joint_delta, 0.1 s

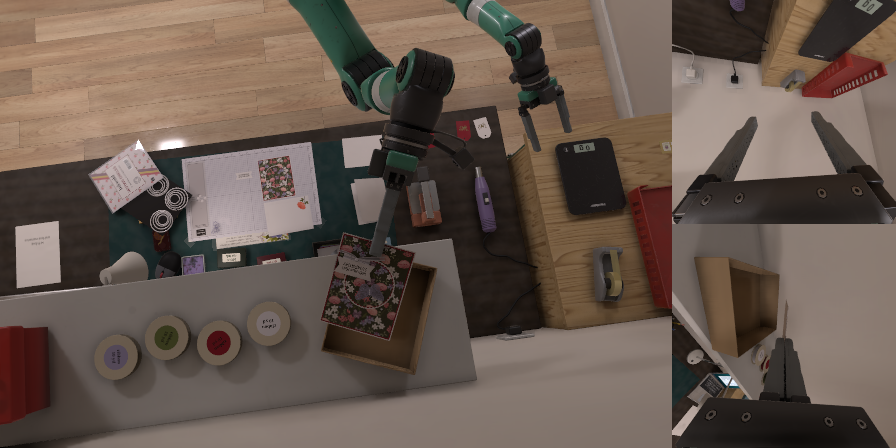R joints -1 73 86 135 96 -75, 569 -360 842, 64 -69 -34, 23 -25 94, 0. L joints 0 13 99 0 -54 0, 535 199 410, 84 0 -54, 0 100 0, 80. Torso joints 618. Base. Camera 617 -450 1533, -15 8 -98, 52 85 -1

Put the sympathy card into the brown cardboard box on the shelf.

R500499504501502499501 L500498502499499500500 B519492515
